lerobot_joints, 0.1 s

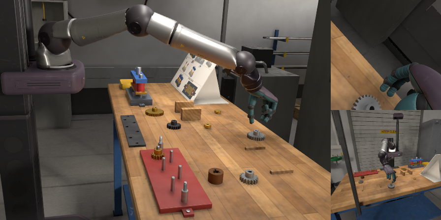R joints 36 77 26 35 4 44 -53, 756 -268 72, 0 0 -100, 96 27 0, 43, tips 15 18 124, 24 76 125, 6 76 126, -10 40 66, -21 39 59. Torso joints 762. Base. Camera 181 -1253 447, 22 92 -31, 97 -22 4
{"j1.pos": 35.6, "j2.pos": 77.2, "j3.pos": 25.8, "j4.pos": 35.2, "j5.pos": 4.1, "j6.pos": 43.9, "j7.pos": -53.2, "grip.pos": 44, "thumb_x.pos": 15.2, "thumb_y.pos": 18.2, "thumb_z.pos": 124.0, "index_x.pos": 23.9, "index_y.pos": 75.7, "index_z.pos": 125.1, "middle_x.pos": 6.3, "middle_y.pos": 75.7, "middle_z.pos": 125.5, "ring_x.pos": -9.8, "ring_y.pos": 40.0, "ring_z.pos": 66.1, "little_x.pos": -21.0, "little_y.pos": 38.8, "little_z.pos": 59.3, "t1.pos": 761.5, "forward.pos": 0.0, "left.pos": 0.0, "turn_left.pos": 0.0}

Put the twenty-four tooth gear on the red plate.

{"j1.pos": 35.6, "j2.pos": 77.4, "j3.pos": 25.8, "j4.pos": 35.4, "j5.pos": 4.1, "j6.pos": 43.1, "j7.pos": -53.3, "grip.pos": 44, "thumb_x.pos": 15.3, "thumb_y.pos": 18.3, "thumb_z.pos": 124.1, "index_x.pos": 23.5, "index_y.pos": 76.2, "index_z.pos": 125.0, "middle_x.pos": 6.3, "middle_y.pos": 75.7, "middle_z.pos": 125.6, "ring_x.pos": -9.8, "ring_y.pos": 40.1, "ring_z.pos": 66.2, "little_x.pos": -20.7, "little_y.pos": 38.8, "little_z.pos": 59.3, "t1.pos": 761.5, "forward.pos": -0.1, "left.pos": -0.2, "turn_left.pos": 0.0}
